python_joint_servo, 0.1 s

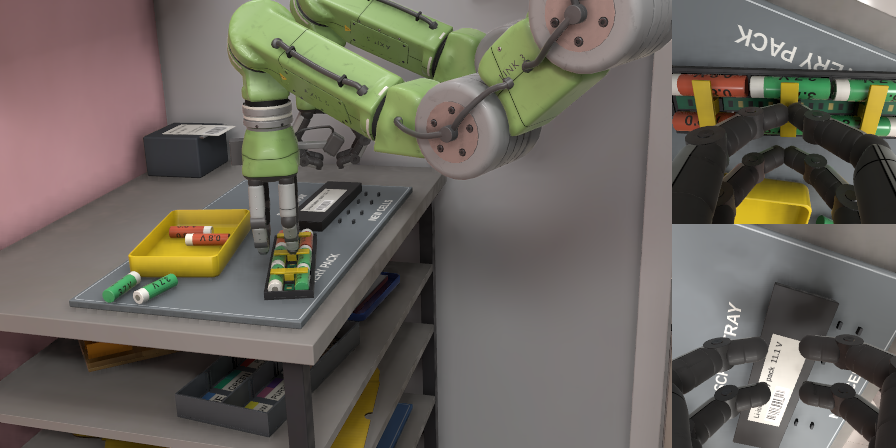R joints 15 -16 53 74 57 -144 -151, 447 -297 63, 0 0 -100, -97 -22 0, 19, tips 18 -17 131, 18 18 131, -18 18 131, -18 -18 131. L joints -29 -3 40 73 126 140 78, 447 -6 45, 0 -1 -100, -23 97 -1, 0, tips 19 8 147, 18 -4 145, -18 -5 147, -18 6 147. Torso joints 786. Base. Camera 117 1002 425, 23 -92 -32, -97 -23 -5
right.servo_j([0.262, -0.287, 0.932, 1.293, 0.995, -2.515, -2.634])
right.gripper.move(0.019)
right.move_thumb(0.018, -0.017, 0.131)
right.move_index(0.018, 0.018, 0.131)
right.move_middle(-0.018, 0.018, 0.131)
right.move_ring(-0.018, -0.018, 0.131)
left.servo_j([-0.503, -0.057, 0.691, 1.271, 2.204, 2.445, 1.362])
left.gripper.move(0.000)
left.move_thumb(0.019, 0.008, 0.147)
left.move_index(0.018, -0.004, 0.145)
left.move_middle(-0.018, -0.005, 0.147)
left.move_ring(-0.018, 0.006, 0.147)
torso.move(0.786)
base.move(0.000, 0.000, 0.000)

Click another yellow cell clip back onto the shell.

right.servo_j([0.262, -0.279, 0.931, 1.284, 0.996, -2.516, -2.633])
right.move_thumb(0.018, -0.018, 0.131)
left.servo_j([-0.504, -0.046, 0.644, 1.272, 2.239, 2.389, 1.401])
left.move_thumb(0.019, -0.002, 0.142)
left.move_index(0.018, 0.010, 0.139)
left.move_middle(-0.018, 0.011, 0.139)
left.move_ring(-0.018, -0.009, 0.140)
torso.move(0.785)
